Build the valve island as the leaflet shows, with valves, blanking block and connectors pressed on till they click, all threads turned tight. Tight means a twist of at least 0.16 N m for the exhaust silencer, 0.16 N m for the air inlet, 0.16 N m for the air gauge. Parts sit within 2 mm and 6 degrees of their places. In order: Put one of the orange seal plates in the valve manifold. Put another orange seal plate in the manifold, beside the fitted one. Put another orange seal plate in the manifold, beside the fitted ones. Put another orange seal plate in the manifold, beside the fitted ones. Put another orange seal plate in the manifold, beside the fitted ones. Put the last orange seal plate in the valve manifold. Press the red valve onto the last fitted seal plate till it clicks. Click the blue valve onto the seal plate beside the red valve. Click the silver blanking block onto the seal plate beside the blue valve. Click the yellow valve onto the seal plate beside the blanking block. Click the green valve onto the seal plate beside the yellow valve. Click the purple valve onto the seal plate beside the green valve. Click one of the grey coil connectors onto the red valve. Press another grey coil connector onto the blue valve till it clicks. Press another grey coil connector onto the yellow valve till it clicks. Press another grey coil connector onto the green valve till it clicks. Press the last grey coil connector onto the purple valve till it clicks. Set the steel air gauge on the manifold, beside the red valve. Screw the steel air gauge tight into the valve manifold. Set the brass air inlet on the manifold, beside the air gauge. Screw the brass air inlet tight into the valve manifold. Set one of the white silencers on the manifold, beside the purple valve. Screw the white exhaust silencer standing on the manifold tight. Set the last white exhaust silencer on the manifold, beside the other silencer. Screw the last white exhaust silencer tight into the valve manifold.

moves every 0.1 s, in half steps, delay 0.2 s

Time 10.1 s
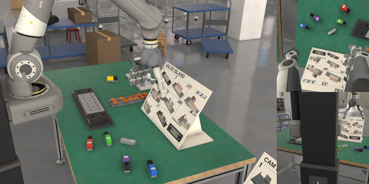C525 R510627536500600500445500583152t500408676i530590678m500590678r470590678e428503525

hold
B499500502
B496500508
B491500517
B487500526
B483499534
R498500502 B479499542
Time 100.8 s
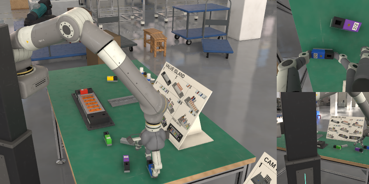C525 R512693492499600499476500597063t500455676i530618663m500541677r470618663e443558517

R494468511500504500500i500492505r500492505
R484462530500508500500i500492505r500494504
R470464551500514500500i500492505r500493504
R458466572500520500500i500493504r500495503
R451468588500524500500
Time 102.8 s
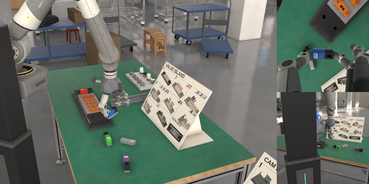C525 R465673575500600500553500585063t500455676i530594676m500542678r470596676e423515571

R443496600500528500500
R443498600502528500500
R443498600502526502500
R443498600500526502500
R443500600500526500500
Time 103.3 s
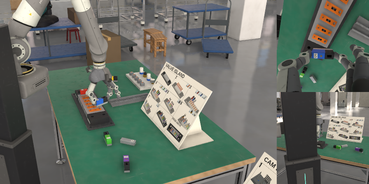C525 R451672600500600500572500570063t500455676i530594676m500542678r470594677e413512590

R444502595500526500500
R449502590502524500500
R457502578502520500500
R463506565500516502500
R473514547500512502500
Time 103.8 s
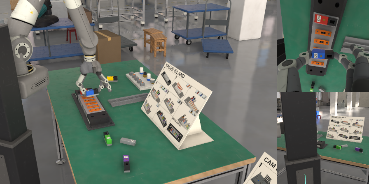C525 R435672628499600500587501549063t500455676i530594676m500542678r470594677e400513607

R482520530502508500500
R493522514502504500500
R496522503
R500514500
hold
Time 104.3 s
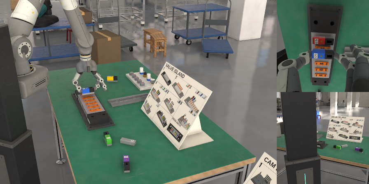C525 R427677641499600500593501538063t500455676i530594676m500542678r470594677e397517616

hold
hold
hold
hold
hold
R500500500500502498500
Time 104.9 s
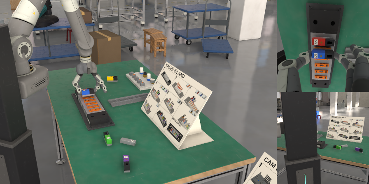C525 R427679642499600501593501538063t500455676i530594676m500542678r470594677e398518617

R500502498
R498504498
R498506500498500500500
R500508500
R500510500
hold
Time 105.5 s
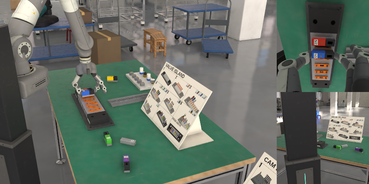C525 R427679641500600500593500537063t500455676i530594676m500542678r470594677e398519618

R500504500
hold
hold
R502506500
R502510500
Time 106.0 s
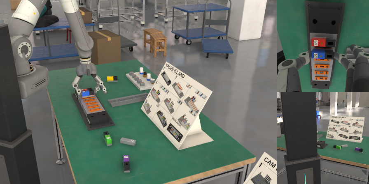C525 R427681641500600500593500537063t500455676i530594676m500541677r470594677e398520619

R500514500
R500518500
R502520500
R502524500t500533491m500452483
Rt500517497m500474495
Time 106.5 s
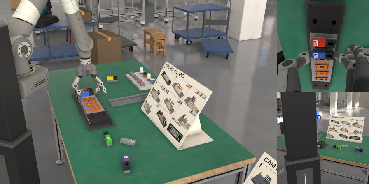C525 R427681641500600500593500537063t500455675i530594676m500541677r470594677e399520619

R500512500t500500501m500500501
R500508500t500499500m500501500
R500504500t500498500m500502500
R500496500t500497500m500503500
R500494498t500494500i500509496m500506500r500509496
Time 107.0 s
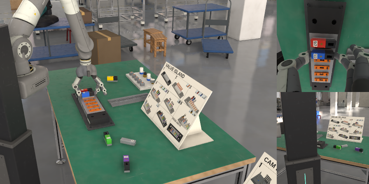C525 R427683641500600500593500537067t500453676i530594676m500543678r470594677e400521620

Rt500493500i500519490m500506500r500517491
R502498500t500496500r500518489
Ri500516489m500502500r500515490
R500500500i500513490r500514489
Rt500501500i500510492r500511491
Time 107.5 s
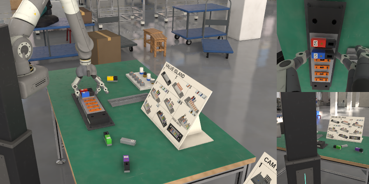C525 R427682641500600500593500537079t500447676i530610668m500550678r470609669e399521620

R500496500i500506495
R500478500i500504497r500504497
R502462498t500498500m500502500
R503464487500502500500
R513474473500506500500
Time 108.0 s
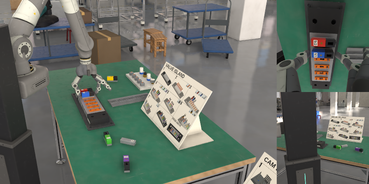C525 R427680641500600500593500537080t500447676i530623658m500550678r470624657e398519618

R526486450500510500500
R536496429500512500500
R547502414500516500500
R556506405500520500500
R561508401500522500500
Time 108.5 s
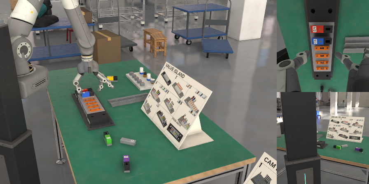C525 R432674631500600500595500531083t500446676i530625657m500552678r470625657e399514610

R561508401498522500500
R561508401498522500500
R563508403500522500500
R563510403500522498500e544514458
R561510401500522498500
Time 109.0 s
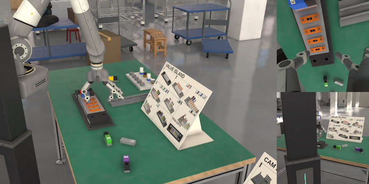C525 R447676606500600500599500513083t500446676i530625657m500552678r470625657e413515597

R559510402498522500500
R563510401498522500500
R561512401500522498500
R561510403500522498500
R559508404500520498500
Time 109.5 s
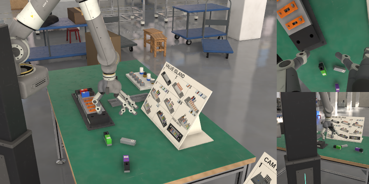C525 R464678579499600500600501491083t500445676i530625657m500552678r470625657e426520584

R556508408500520498500
R551508420500518500500
R541508434500514500500
R530514449498510498500
R521520465498508498500
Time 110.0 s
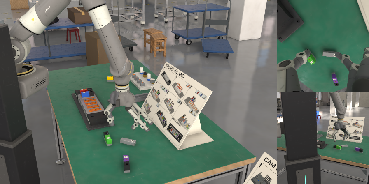C525 R482681551499600500596501470083t500445676i530625657m500552678r470625657e436527571

R511522483500504498500
R504522497
R500512500
hold
hold
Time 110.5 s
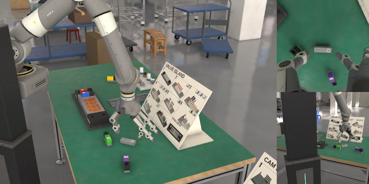C525 R487687543500600500594500465083t500445676i530625657m500552678r470625657e442533567

hold
hold
R500512500
R500522498
R500528498
R500528500t500504500m500496500
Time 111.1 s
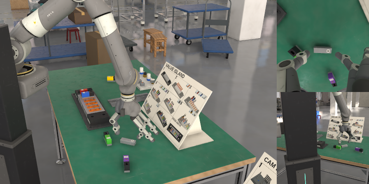C525 R487688543500600500594500465083t500445676i530625657m500552678r470625657e442534566

R500524500t500512500m500488500
R500516500t500512500m500488500
R500508500t500511500m500490500
Rt500507499i500498502m500489498r500499501
Rt500518496i500493506m500470492r500496504
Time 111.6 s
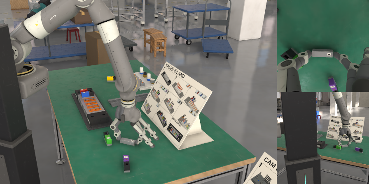C525 R487695542500600500594500465067t500453676i530625657m500543678r470625657e446539565

Rt500530492i500493506m500454484r500492507
Rt500531492i500492506m500454484r500491507
Rt500533490i500492506m500451482r500492506
R498498500i500492506r500492506
R498484502500496500500t500533491i500492505r500492505
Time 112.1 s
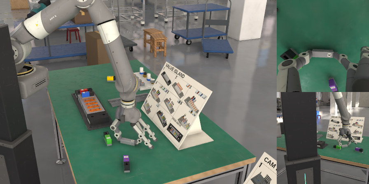C525 R487695542500600500594500465063t500455676i530618663m500542677r470618663e446539565

R498468509500490500500i500492505r500492505
R492464520500474500500i500492505r500494504
R484470532500454500500i500492505r500493504
R477474546500438502500i500492504
R471474555500426502500i500495502r500497502
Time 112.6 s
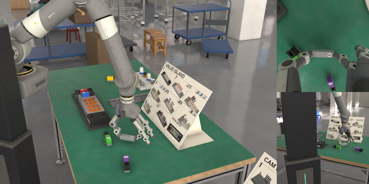C525 R486690545500600500597500475063t500456675i530606671m500542677r470606671e443534566

R466476562500420500500i500497501r500497501
R464476563500420500500i500496501r500498501
R462478561500420502500
R460480562500420502500i500498501r500498501
R458480562500420500500
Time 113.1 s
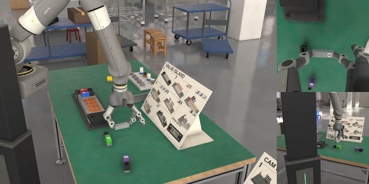C525 R478683560500600500590500543063t500456675i530597675m500542677r470599675e435525567

R458482562500422500500
R457484560500422502500
R455488560500420502500
R455490560500420500500
R455490560500422500500
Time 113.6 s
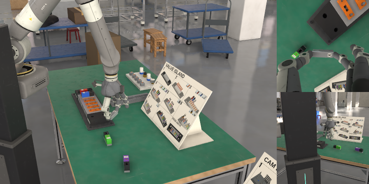C525 R467678575500600500541500591063t500456675i530595676m500542677r470598675e427518570

R455492560500422502500
R455494560500420502500
R455496560500420500500
R456496562502422500500
R454498563502422502500
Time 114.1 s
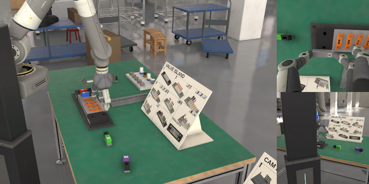C525 R455675592500600499464501593063t500456675i530595676m500542677r470598676e422515575

R456498562500422502500
R456500564500422500500
R457500568500424500500
R459500568500428502500
R463500565502432502500
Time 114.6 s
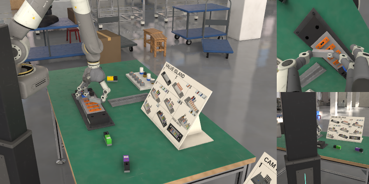C525 R442675611501600500406501534063t500456675i530595676m500542677r470598676e419514581

R468500560502440500500
R474504552502452500500
R480512539500466500500
R487518525500478500500
R495522513502488502500
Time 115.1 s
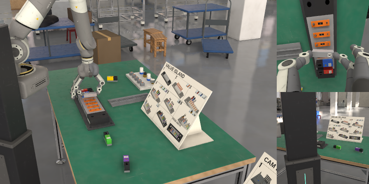C525 R432675628500600500404500474063t500456675i530595676m500542677r470598676e420517588

R499524504
R500516500500500500500
hold
hold
R500498498
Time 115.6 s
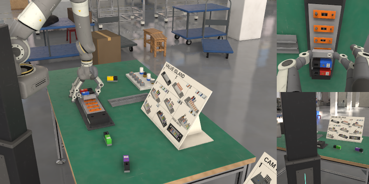C525 R430681632500600501407500463063t500456675i530595676m500542677r470598676e423521594

hold
hold
hold
R502500500
R502502502
R502504502498502500500
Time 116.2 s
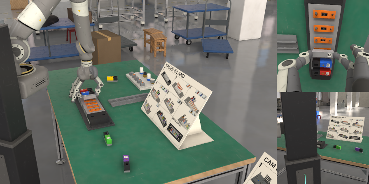C525 R430681632500600500407500463063t500456675i530595676m500542677r470598676e423521594

R500506500
R500510500500500498500
R500510500
hold
R500502500
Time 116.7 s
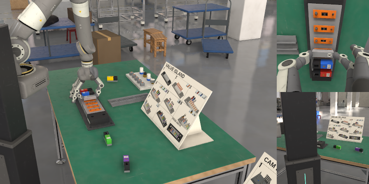C525 R430682632500600500407500464063t500456675i530595676m500542677r470598676e423522596

hold
hold
hold
R500504500
R500508500
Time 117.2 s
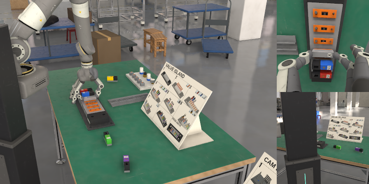C525 R430683632500600500407500464063t500456675i530595676m500542677r470598676e423522597

R500510500
R500514500
R500518500
R500520500t500525494m500462489r500499500
R500516500t500508499m500486498
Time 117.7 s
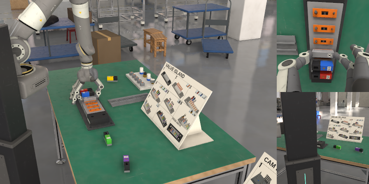C525 R430684632501600500407501463063t500456675i530595676m500542677r470598676e423523598

R500508500t500499500m500500501r500501500
R500502500t500498500m500501500r500501500
R500498498t500497500m500502500
R500494498t500496500m500503500
R500496500t500494500i500514492m500506500r500513492
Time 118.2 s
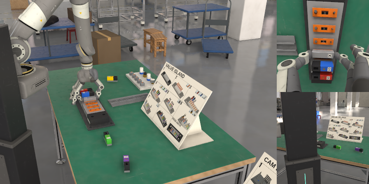C525 R430685632500600500407500464067t500454675i530595676m500544678r470598675e424523598

Ri500517491m500505501r500520487
Ri500517490r500520487
Ri500515490r500515489
Rt500500501i500513490r500508493
Ri500510492r500504496
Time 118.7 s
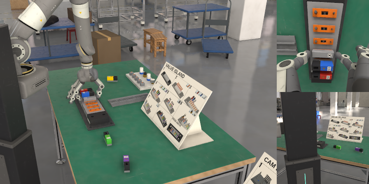C525 R430684632500600500407500464079t500448675i530610668m500550678r470615665e423523598

R500486500r500504496
R500464500t500499500m500501500r500503497
R506444511t500497500m500502500
R514436528500502502500i500501499
R522444555500506502500t500498500r500503497
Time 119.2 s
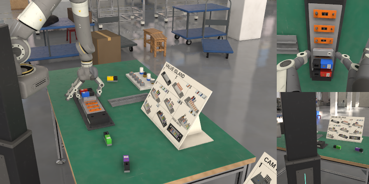C525 R430680632501600500407501464079t500448676i530624658m500551678r470620661e422520595

R527460580500508500500r500506494
R530482602498510500500
R530500614498514502500
R531510620500514500500
R529512619502512500500
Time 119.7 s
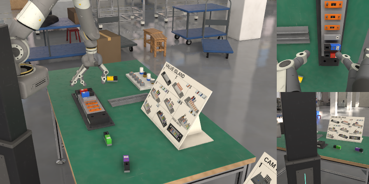C525 R436668649500600499405500469083t500446676i530625657m500552678r470618662e422519593

R529512619502512498500
R529514619502514498500
R529516619502514500500
R531518618502512498500
R528518615502512498500
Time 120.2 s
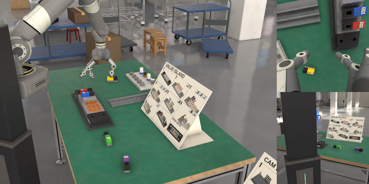C525 R444671683499600499402499482083t500446676i530625657m500552678r470619662e427536612

R525518611502512498500
R526518605502512498500
R524516595504510497500
R520518577504508497500
R516522558502506498500
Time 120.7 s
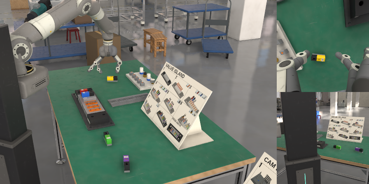C525 R452676714499600498400499494083t500446676i530625657m500552678r470619662e426559632

R512524536502504498500
R505526515
R502520502
hold
hold
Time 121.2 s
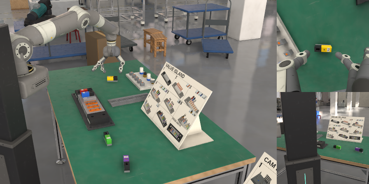C525 R455682728500600499400500500083t500446676i530625657m500552678r470619662e421578642

hold
R500500500
hold
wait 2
R498512500
R498526500500500502500
